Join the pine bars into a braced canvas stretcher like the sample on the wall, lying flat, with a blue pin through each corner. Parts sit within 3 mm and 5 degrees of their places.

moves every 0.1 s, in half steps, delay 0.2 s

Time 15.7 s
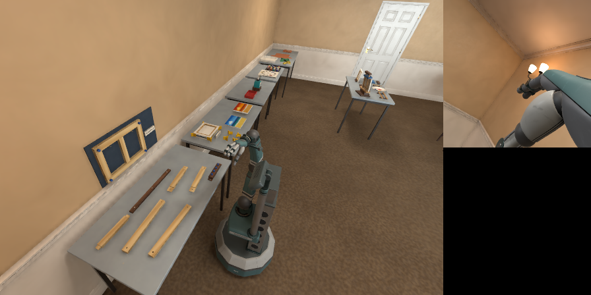C538 R526666443453554430461416462096t515488623i521606624m504606625e577746516

hold
R500498500
R500492500e500492500
R500482500e501482502
R500474500e502472501
R500466500e502466501
R500458500e499460498
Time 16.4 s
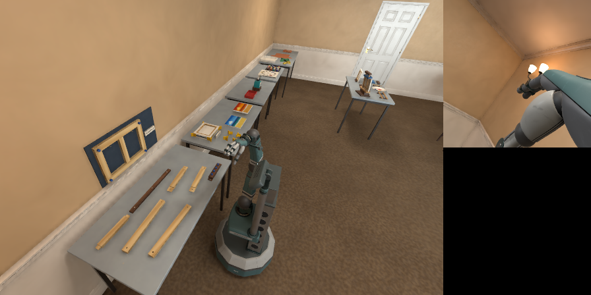C538 R526664443453554430461416462096t515488623i521606624m504606625e577743516

R500450500e493454491
R500448500e490454486
R500450500e491456488
R501454502e497458497
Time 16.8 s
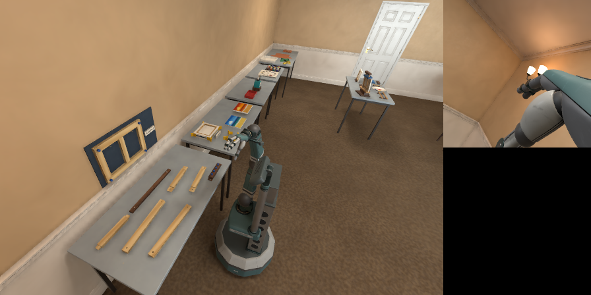C538 R526654443453554430461416462096t515488623i521606624m504606625e575734514

R500458500e501458502
R500458500e501458502
R500456500e500458500
R500458500e503458503
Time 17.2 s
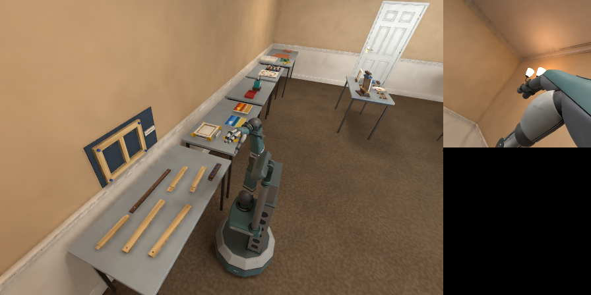C538 R526644443453554430461416462096t515488623i521606624m504606625e575724514

R500458500e502458501
R500458500e503458503
R500458500e501456502
R500458500e502458501
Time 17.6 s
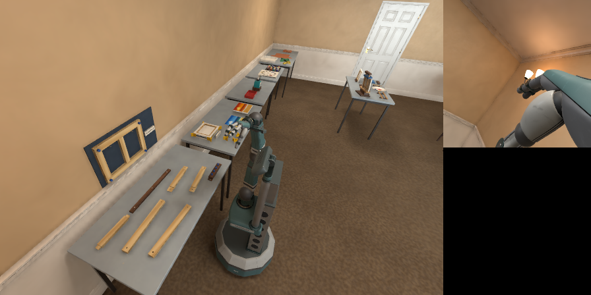C538 R526635443453554430461416462096t515488623i521606624m504606625e575715514

R500456500e499458498
R500458500e501458502
R500456500e500458500
R501456502e499456498
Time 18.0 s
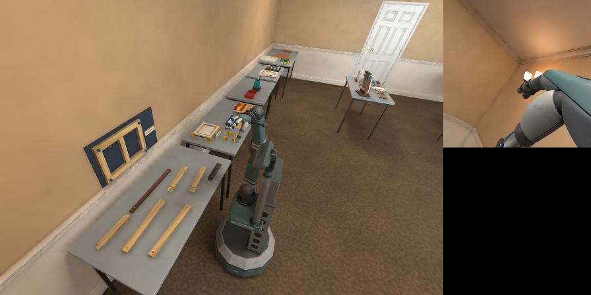C538 R526626443453554430461416462096t515488623i521606624m504606625e575706514

R500458500e501458502
R500460500e503458503
R500458500e501458502
R500456500e497456497
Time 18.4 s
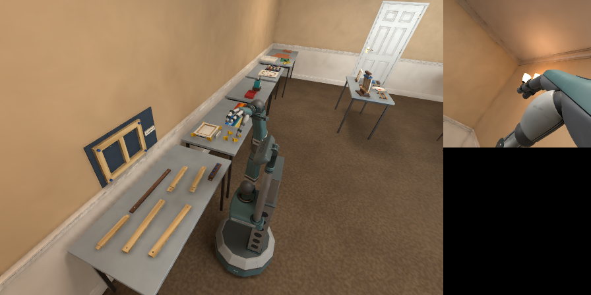C538 R526617443453554430461416462096t515488623i521606624m504606625e575697514

R500458500e500458500
R500458500e501458502
R500456500e501458502
R500456500e500456500
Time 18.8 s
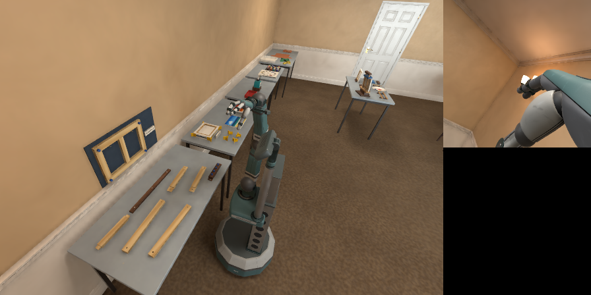C538 R526608443453554430461416462096t515488623i521606624m504606625e575688514

R500458500e500458500
R501460502e504460505
R500468500e512462515
R500476500e515468519
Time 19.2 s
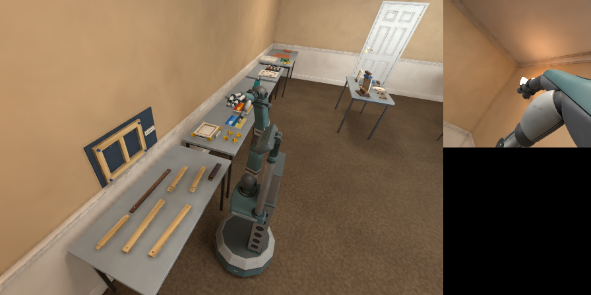C538 R526599443453554430461416462096t515488623i521606624m504606625e575679514

R501484502e509482510
hold
hold
hold
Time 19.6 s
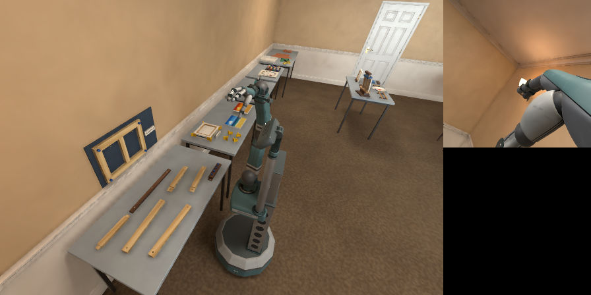C538 R526595443453554430461416462096t515488623i521606624m504606625e577675517

hold
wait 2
R500494500e500494500
R500486500e500486500
R500478500e500478500
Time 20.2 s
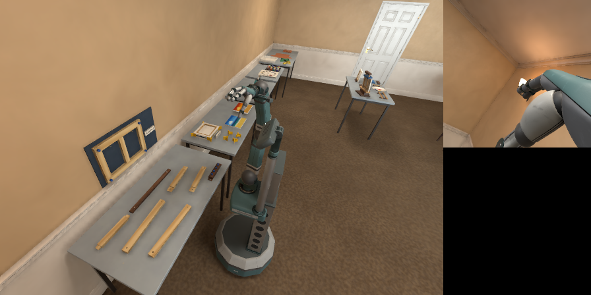C538 R526595443453554430461416462096t515488623i521606624m504606625e577674516

R500470500e500470500
R500462500e500462500
R500454500e496456495
R500448500e490454486
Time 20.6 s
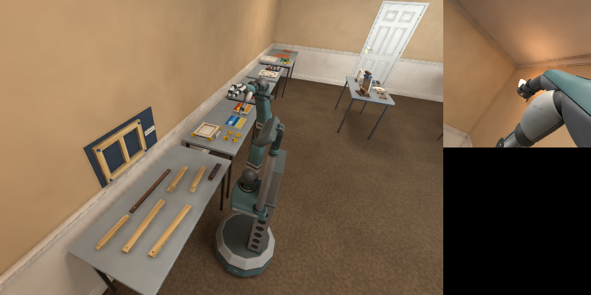C538 R526589443453554430461416462096t515488623i521606624m504606625e577668516

R500446500e487454483
R500452500e494456493
R500458500e502458501
R501458502e503458503
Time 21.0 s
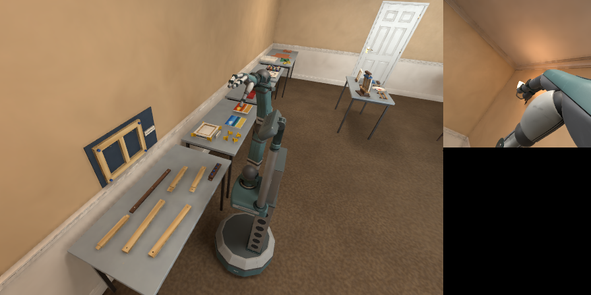C538 R526578443453554430461416462096t515488623i521606624m504606625e575658513

R500456500e501458502
R500456500e500456500
R500456500e498456499
R500458500e500458500
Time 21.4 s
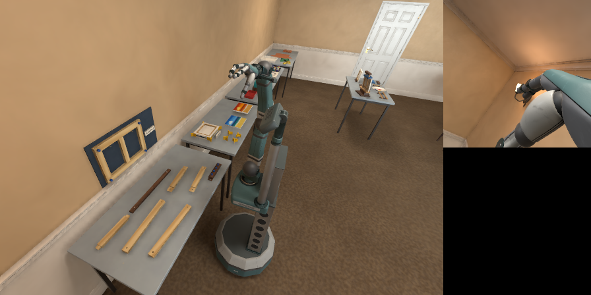C538 R526569443453554430461416462096t515488623i521606624m504606625e575649514

R500460500e503460503
R500458500e500458500
R500456500e500458500
R500456500e499456498
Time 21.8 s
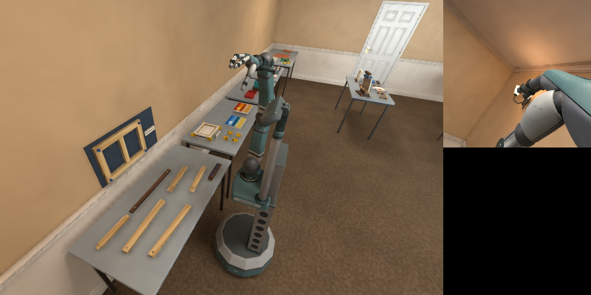C538 R526560443453554430461416462096t515488623i521606624m504606625e575640514

R500458500e502458501
R500458500e500458500
R500458500e502458501
R500458500e502458501
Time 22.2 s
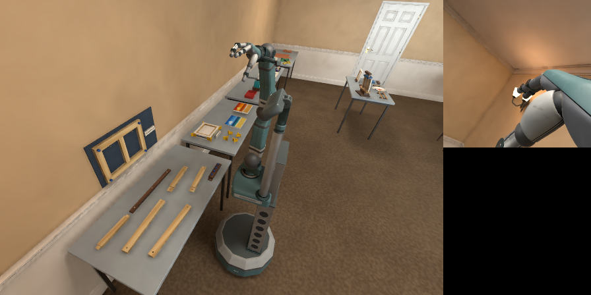C538 R526551443453554430461416462096t515488623i521606624m504606625e575631514

R501458502e501458502
R501458502e500458500
R500458500e501458502
R500458500e502458501
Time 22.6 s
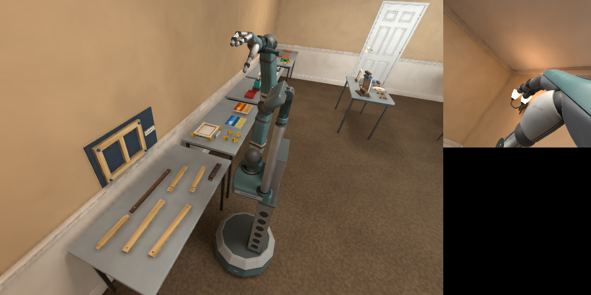C538 R526542443453554430461416462096t515488623i521606624m504606625e575622514

R500456500e499458498
R500456500e498458499
R500458500e500458500
R500460500e502458501
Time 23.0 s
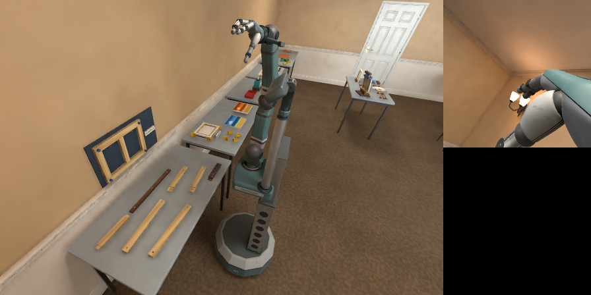C538 R526533443453554430461416462096t515488623i521606624m504606625e575613514

R500464500e507460509
R500470500e515462519
R501480502e512474515
R501490502e504488505
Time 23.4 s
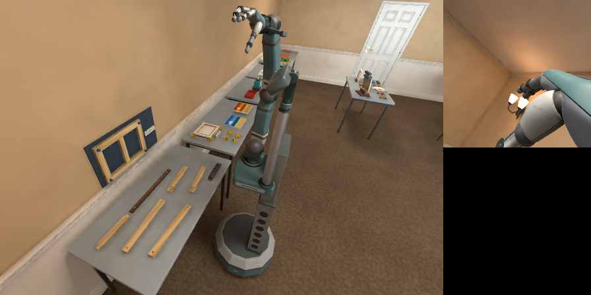C538 R526525443453554430461416462096t515488623i521606624m504606625e576605516

Re499498498
hold
R500498500
hold
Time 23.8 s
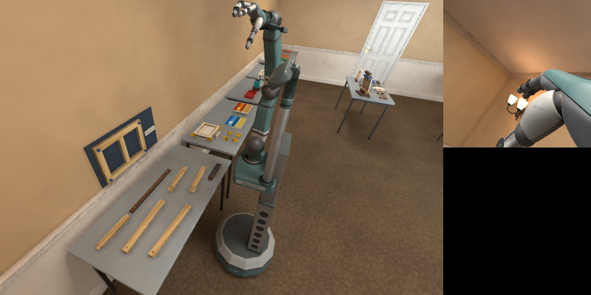C538 R526523443453554430461416462096t515488623i521606624m504606625e577603517

hold
B500500502
B500500506
B500500513
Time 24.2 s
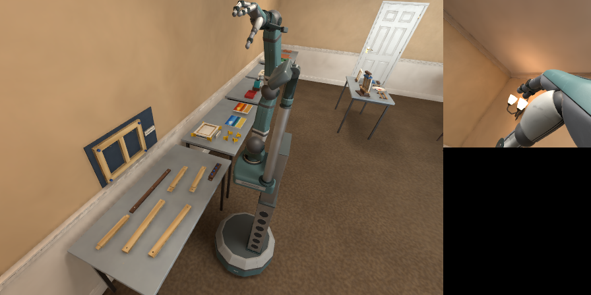C538 R526523443453554430461416462096t515488623i521606624m504606625e577603516

B500500521
B500500529
B500500535
B500500541
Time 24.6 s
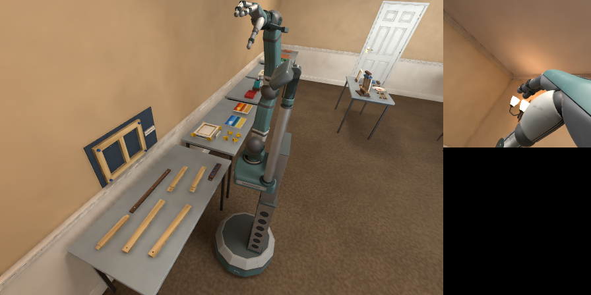C538 R528523441456554428463416460096t515488623i521606624m504606625e576603516

B500500548
R502500499 B500500554
B500500559
B500500564
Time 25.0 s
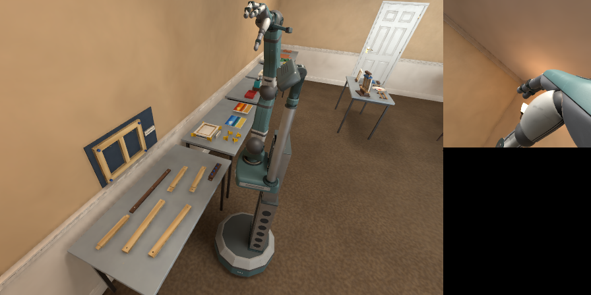C538 R536523435465554423468416456096t515488623i521606624m504606625e573603515

B500500569
R500498500500500500500 B500500573
B500500576
B500500579
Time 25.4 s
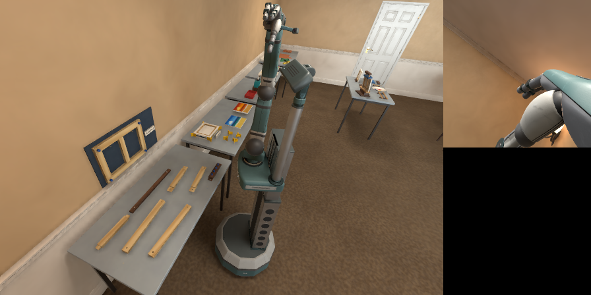C538 R549523427481554418477416450096t515488623i521606624m504606625e570603513

B500500582
B500500585
B500500586
B500500587
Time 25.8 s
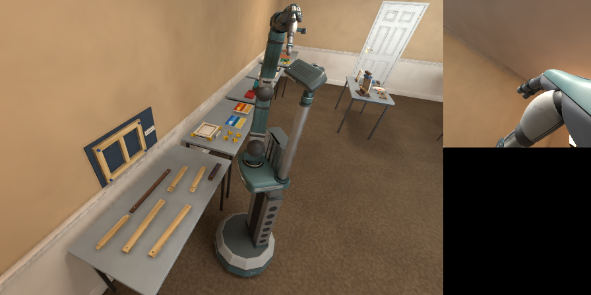C538 R567523422501554416490416446096t515488623i521606624m504606625e567603510

B500500587
B500500587
B500500585
B500500583
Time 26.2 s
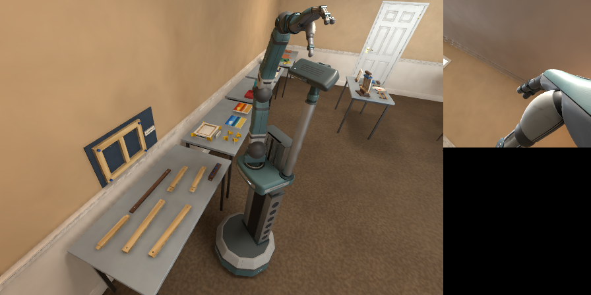C538 R587523421522554419504416445096t515488623i521606624m504606625e564603506

B500500582
B500500579
B500500575
B500500571
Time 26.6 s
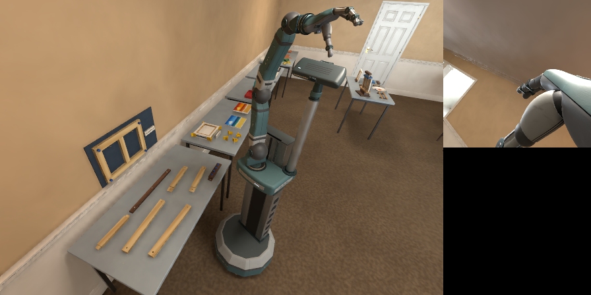C538 R605523424541554427517416448096t515488623i521606624m504606625e563603502

B500500567
B500500562
B500500556
B500500551
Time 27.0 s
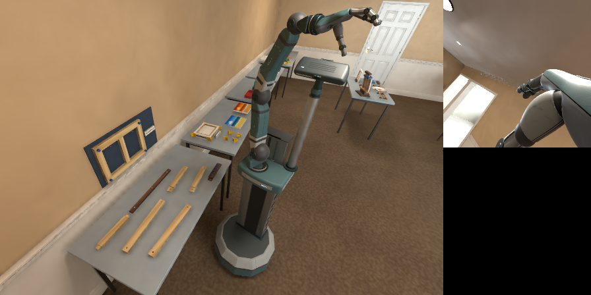C538 R620523431556554437527416452096t515488623i521606624m504606625e562603498

B500500545
B500500538
B500500531
B500500525
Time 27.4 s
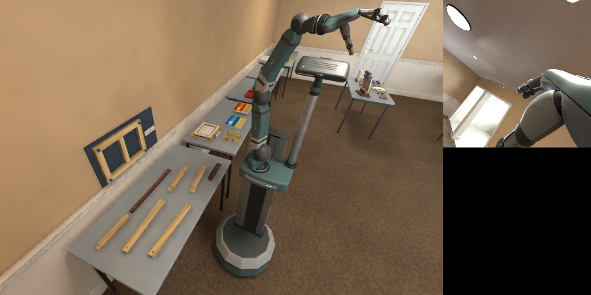C538 R629523437564554446534416457096t515488623i521606624m504606625e562603496

B500500518
R498500499 B500500510
hold
B502500495
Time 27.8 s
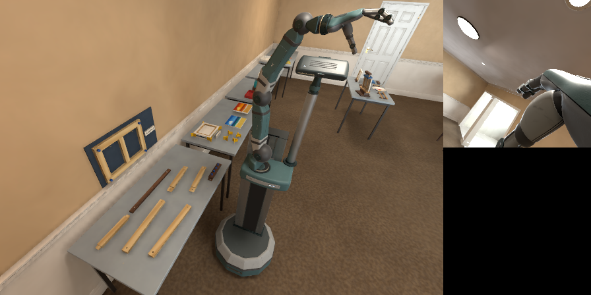C538 R633523441568554450537416459096t515488623i521606624m504606625e562603495

R500500500 B505500485
B508500475
R497500497500500500500 B510500466
R498500499 B513499458
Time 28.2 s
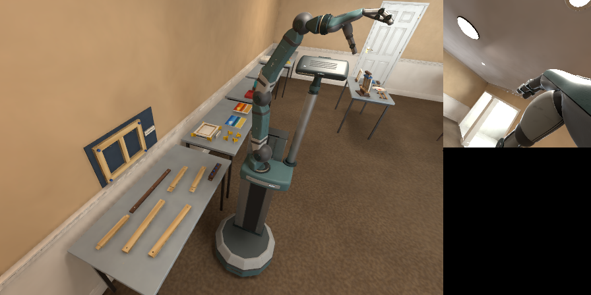C538 R631523439566554448536416458096t515488623i521606624m504606625e562603494

B516499449
B518499443
R497500497 B520499437
B522499431
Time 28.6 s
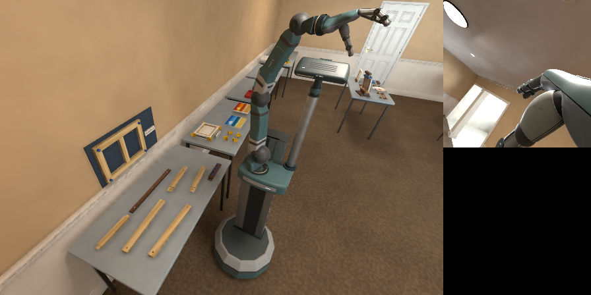C538 R620523427559554440530416454096t515488623i521606624m504606625e558603491

B524498426
B525498422
B526498419
B526498418
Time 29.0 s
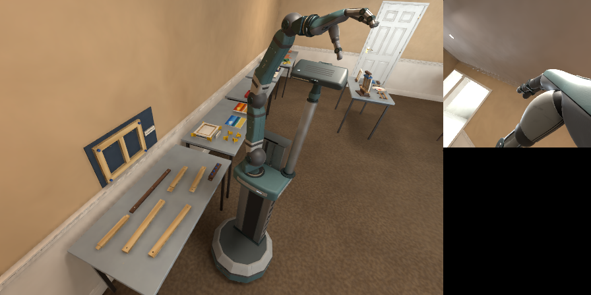C538 R600523412545554429520416449096t515488623i521606624m504606625e553603487

B526498416
R498500501 B526498417
B526498418
B526498420
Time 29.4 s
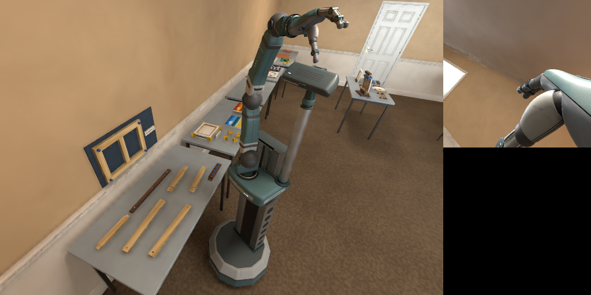C538 R577523401529554421508416446096t515488623i521606624m504606625e548603485

B525498423
B523498427
B521498433
B520498439
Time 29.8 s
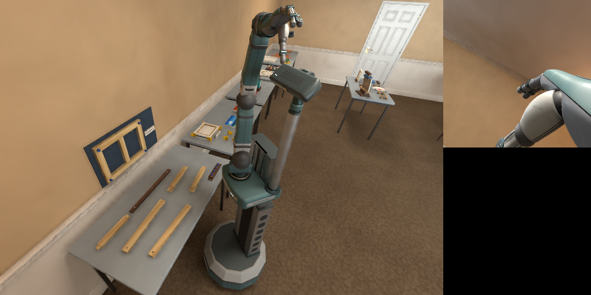C538 R545523394507554416494416446096t515488623i521606624m504606625e539603484

B518499446
B515499454
B512499461
B510499468
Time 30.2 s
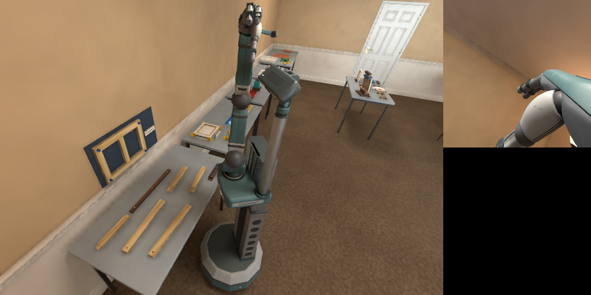C538 R524523395492554416484416448096t515488623i521606624m504606625e533603484

B507499478
R500500500 B504499487
hold
hold
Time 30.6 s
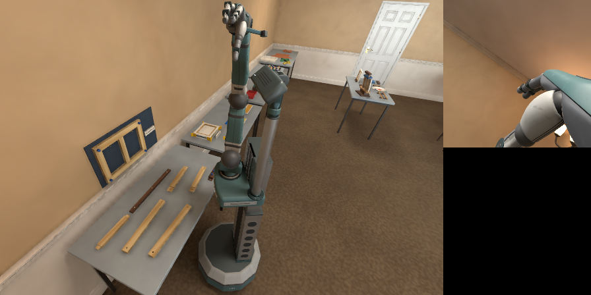C538 R514523397485554417480416449096t515488623i521606624m504606625e531603484

hold
R500500500
hold
hold
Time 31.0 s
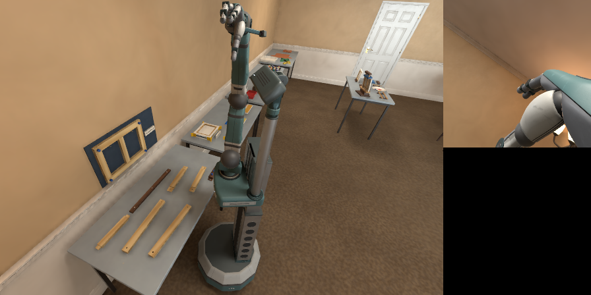C538 R514523397485554417480416449096t515488623i521606624m504606625e531603484

R483514478501504498500 B500500500
R460528453503510495500t500501500
R437546428504514493500t500505501i500497501m500498500
R423558415506516492500t500502501i500498501
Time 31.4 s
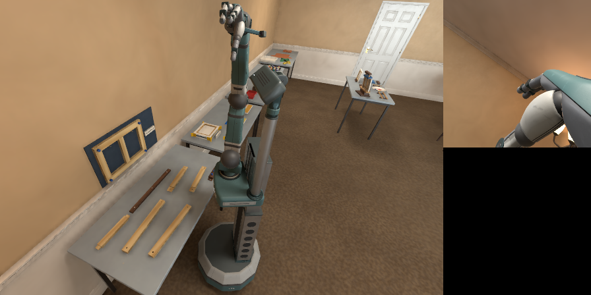C538 R512525394484555418478417449096t515488623i521606624m504606625e532603484

R414566414506518492500
R409570419506518490500m500498500
R408576430504516491500
R406582437504516493500t500501500i500499500
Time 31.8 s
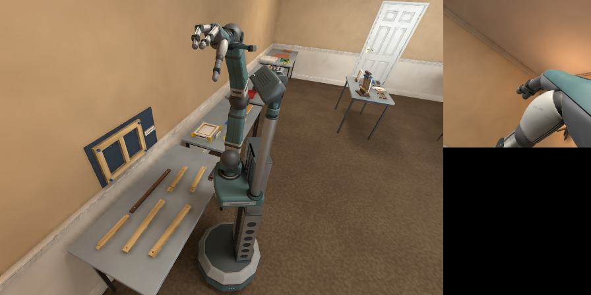C538 R498536379479559422468420449096t515491624i521603625m504605625e532603481

R406584445504516493500i500500499m500499500
R405586447504516491500t500502500i500502499
R404592452504516491500t500501500i500503499m500499500
R404594460504516491500i500502499m500498500
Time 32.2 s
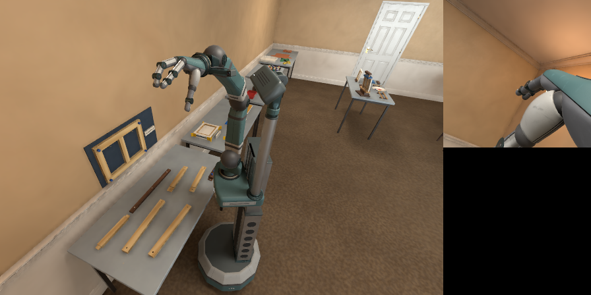C538 R476555363473563427456425451094t515492624i521599626m504603625e531602476

R405598470504516491500
R406600476504514491500t500501500i500502499m500498500
R408604482504514491500i500504498
R409606488502514491500t500501500i500503498m500499500
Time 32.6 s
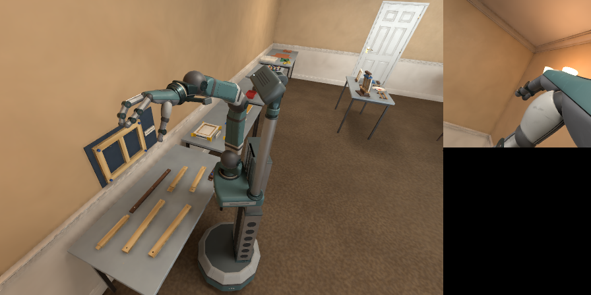C538 R456576355471567432445430454091t515493624i521597627m504601625e529602470

R414608495502514491500t500505501i500505499m500499500
R415610499502514491500t500501500i500503498m500498500
R417612506502514491500
R420616512504514491500t499500500
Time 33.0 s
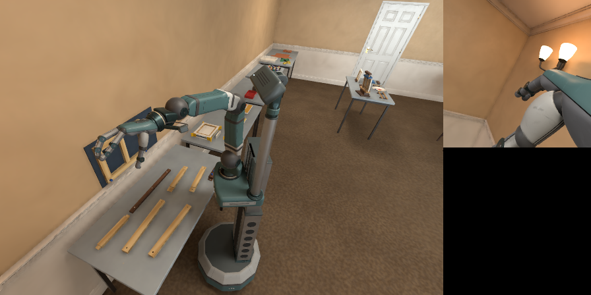C538 R438599352469570436436435459088t515496624i521598627m504600625e525602465

R427616520503514489500t500501500m500499500
R433618527501514489500i501504498m500499500
R436620530501514489500t500501500i501504498m500499500
R437620534501514489500t500504500i500506498m500498500
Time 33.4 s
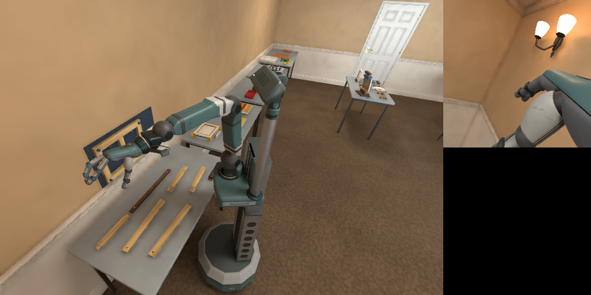C538 R422623354468574440428440465085t515496624i520595627m504598625e519602460

R440620537502514491500t500511501i500502499m500496500
R445622542501514489500t500501500i500504498m500498500
R451622547501514489500
R458622551499514490500t500497499i500500498m500499500
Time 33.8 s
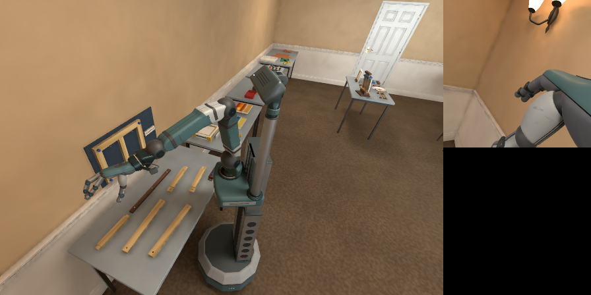C538 R409649361468576444420446472077t515503625i521594627m504595625e512604456

R466624557499514490500t500503500i500507498m500498500
R471624560501514487500t500501500i500505498
R476622565501514487500i500499499
R483622565499514488500t500499500i500496500m500499500
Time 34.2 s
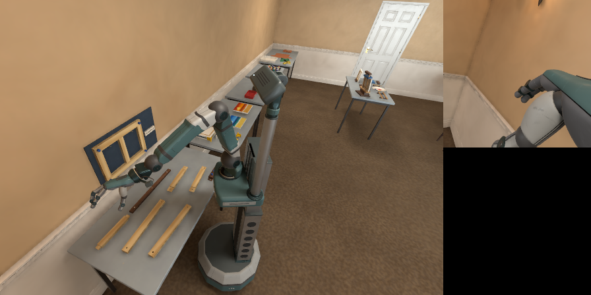C538 R401676372468579447414453481079t515501624i521598626m504594625e503606452

R489622567499516488500t500501500i500496500
R496622569499516488500i500496500m500498500
R505620571500516485500
R511618572500514485500t500504500i500499500
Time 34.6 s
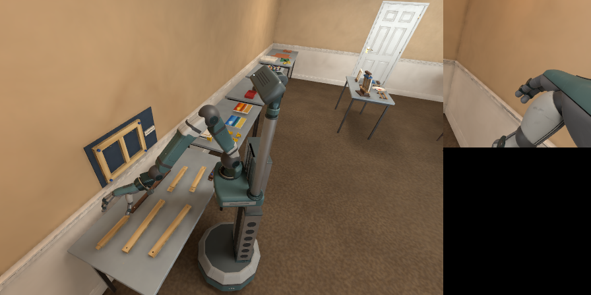C538 R398702385470581450408461491077t515501624i521595626m504593625e493611449

R520616573498516486500t500511500i500496500m500496500
R526616574498516486500t500502500i500499500m500499500
R535614573498516486500t500507500i500494500m500496500
R542612571498516486500t500498500i501497500m500498500
